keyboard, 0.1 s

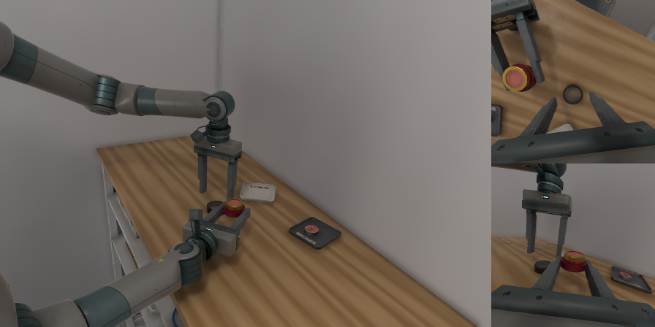R -1 548 905, 38 4 92, 92 0 -38, 56. L -58 552 1006, -1 100 -1, -88 0 47, 81. Base. Camera 1433, 2 41 91, 100 -5 0

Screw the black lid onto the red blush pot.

R> x10 L> f3
